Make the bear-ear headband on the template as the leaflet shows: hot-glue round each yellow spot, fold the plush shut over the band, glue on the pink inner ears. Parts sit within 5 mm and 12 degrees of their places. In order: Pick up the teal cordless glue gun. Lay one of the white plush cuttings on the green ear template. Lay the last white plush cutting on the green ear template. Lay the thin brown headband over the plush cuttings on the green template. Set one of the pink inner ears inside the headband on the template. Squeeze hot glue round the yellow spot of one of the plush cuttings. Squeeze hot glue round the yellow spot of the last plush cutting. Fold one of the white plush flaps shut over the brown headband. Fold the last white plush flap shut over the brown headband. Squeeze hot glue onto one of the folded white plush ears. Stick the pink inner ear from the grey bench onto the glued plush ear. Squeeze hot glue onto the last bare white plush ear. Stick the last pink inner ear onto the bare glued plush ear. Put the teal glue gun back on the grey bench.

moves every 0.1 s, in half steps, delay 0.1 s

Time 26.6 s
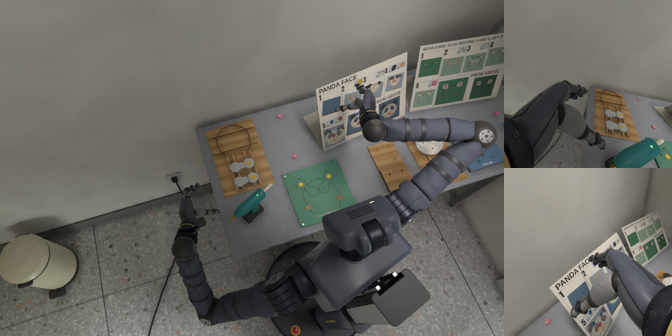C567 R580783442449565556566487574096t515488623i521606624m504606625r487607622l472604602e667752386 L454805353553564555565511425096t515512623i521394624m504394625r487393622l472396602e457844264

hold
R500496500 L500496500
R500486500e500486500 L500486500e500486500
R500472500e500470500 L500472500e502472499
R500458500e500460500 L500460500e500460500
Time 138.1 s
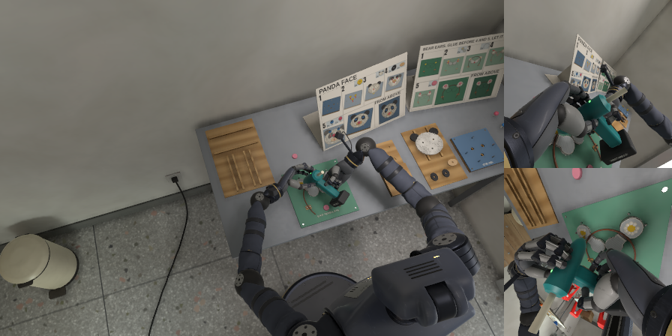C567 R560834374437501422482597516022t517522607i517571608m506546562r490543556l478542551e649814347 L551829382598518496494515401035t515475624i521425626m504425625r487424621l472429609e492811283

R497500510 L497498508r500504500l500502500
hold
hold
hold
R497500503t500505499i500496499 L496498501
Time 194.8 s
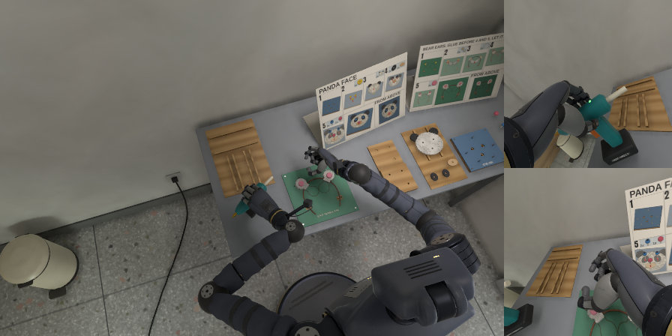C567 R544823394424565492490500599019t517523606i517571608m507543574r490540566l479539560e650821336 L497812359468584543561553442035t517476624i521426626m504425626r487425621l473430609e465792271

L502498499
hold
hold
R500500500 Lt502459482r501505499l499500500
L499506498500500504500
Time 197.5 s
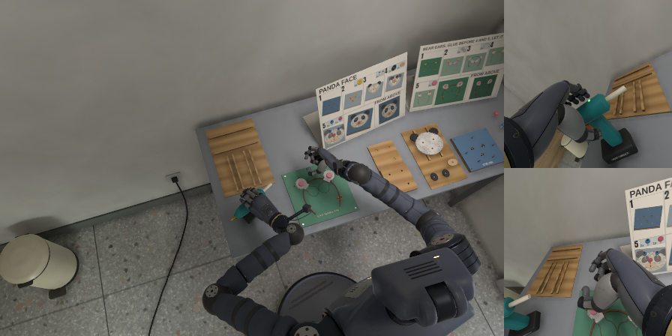C567 R544823394424565492490500599019t517523606i517571608m507543574r490540566l479539560e649821336 L496826359462584538558554439077t515497624i521406626m505406626r487405622l472408608e468797271

Lt500501500i500502500
Ll500499500
L505490496
L512474487
L518458480
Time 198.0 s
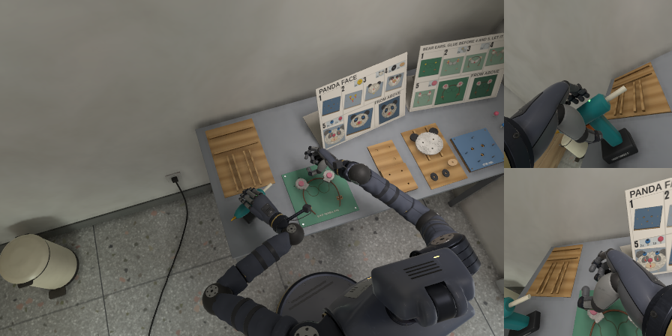C567 R544823394424565492490500599019t517523606i517571608m507543574r490540566l479539560e649821336 L497825358462584538558554439076t515499624i521408626m504408625r487407622l472407608e468796271

L523448476e498486512
L526440474e498482516
L528436474499502496500e498484516
L517444482495510487500e487482499
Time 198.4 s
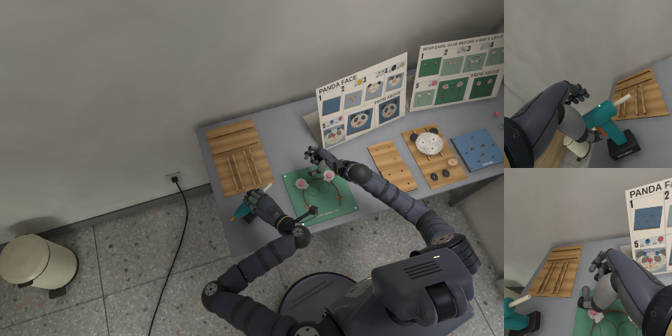C567 R544823394424565492490500599019t517523606i517571608m507543574r490540566l479539560e650821336 L502814353463584539558554439076t515499624i521408626m504408625r487407622l473407608e467793274

L500460496491518473500e472476473
L483472507491522463500
L476478514492522458500
L471478518494522457500
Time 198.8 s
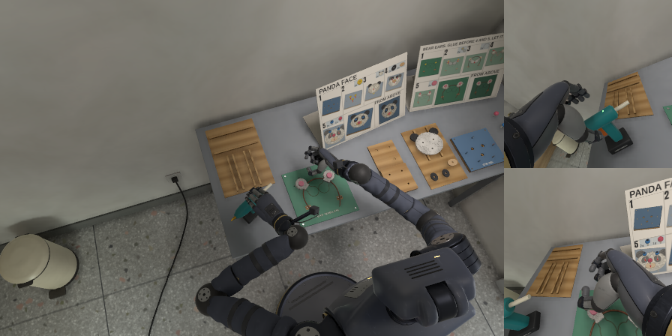C567 R544823394424565492490500599019t517523606i517571608m507543574r490540566l479539560e650821336 L502806352486592537559538428076t515499624i521408626m504408625r487407622l473407608e461788266

L468474522497520454500
L466470522500518452500
L461466520503518449500
L455460518508516445500
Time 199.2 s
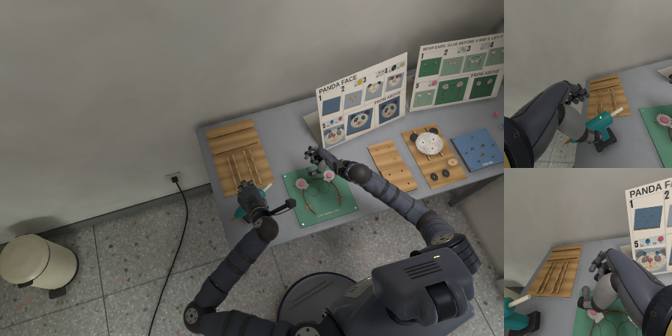C567 R544823394424565492490500599019t517523606i517571608m507543574r490540566l479539560e650821336 L497800357523591534556516419076t515499624i521408626m504408625r487407622l473407608e455783254

L450452516511514442500
L452450515515512446500
L458452513516510455500
L469468508511506470500e495494483
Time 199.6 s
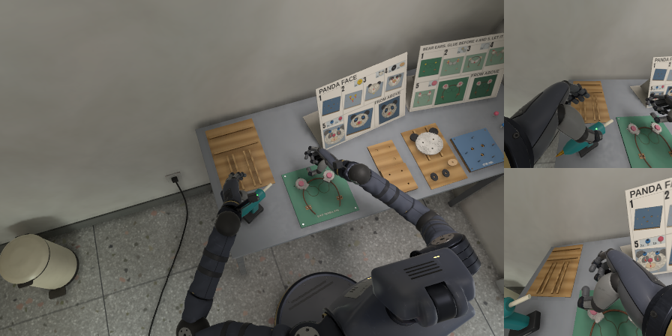C567 R544823394424565492490500599019t517523606i517571608m507543574r490540566l479539560e650821336 L489789360559572536551502414076t515499624i521408626m504408625r487407622l473407608e453781246

L486486503
hold
hold
L500500500
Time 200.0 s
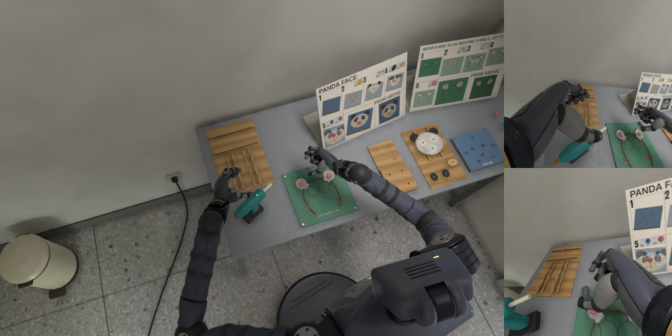C567 R544823394424565492490500599019t517523606i517571608m507543574r490540566l479539560e649821336 L487786361566565537549500413076t515499624i521408626m504408625r487407622l473407608e453780245

hold
hold
hold
hold
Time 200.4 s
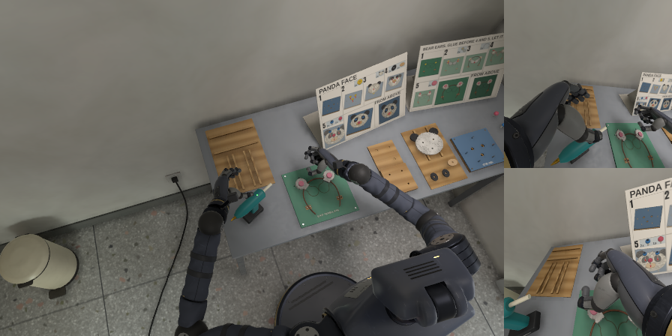C567 R544823394424565492490500599019t517523606i517571608m507543574r490540566l479539560e649821336 L486786361566565538549500413076t515499624i521408626m504408625r487407622l473407608e453780245

hold
hold
hold
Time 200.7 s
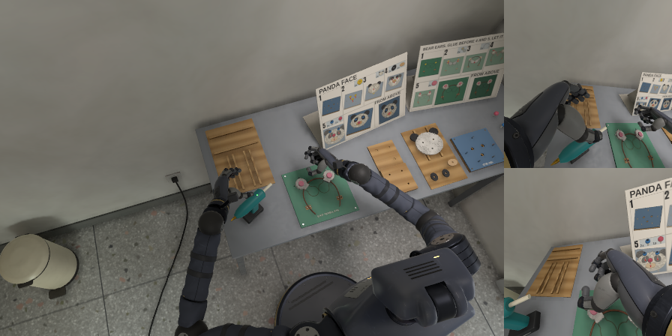C567 R544823394424565492490500599019t517523606i517571608m507543574r490540566l479539560e649821336 L486786361566565538549500413076t515499624i521408626m504408625r487407622l473407608e453780246

hold
hold
hold
hold
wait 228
done
